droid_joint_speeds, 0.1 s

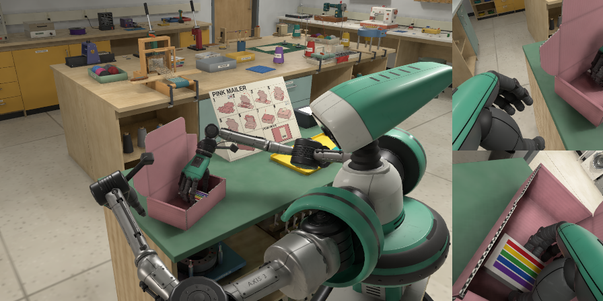R joints 79 19 -53 59 89 -85 -63, 611 -51 20, 3 -1 -100, -8 100 -1, 60, tips 15 12 124, 21 87 126, 4 86 125, -12 85 122, -28 84 109. L joints 85 76 -60 100 109 -58 15, 554 268 167, -4 -50 -86, -97 24 -9, 46, tips 14 -17 125, 21 -77 125, 3 -78 126, -13 -78 121, -28 -80 109. Torso joints 195. Base. Camera -133 835 734, 52 -74 -43, -82 -58 0

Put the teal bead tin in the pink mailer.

[0.00, 0.00, 0.00, 0.00, 0.00, 0.00, 0.00, 0.32, 0.000, -0.020, 0.000, 0.000, 0.014, -0.004, 0.000, 0.020, 0.000, 0.000, 0.024, 0.000, 0.000, 0.009, 0.000, 0.00, 0.00, 0.00, 0.00, 0.00, 0.00, 0.00, 0.52, 0.000, 0.000, 0.000, 0.000, 0.000, 0.000, 0.000, 0.000, 0.000, 0.000, 0.000, 0.000, 0.000, 0.000, 0.000, 0.000, 0.000, 0.000, 0.00]
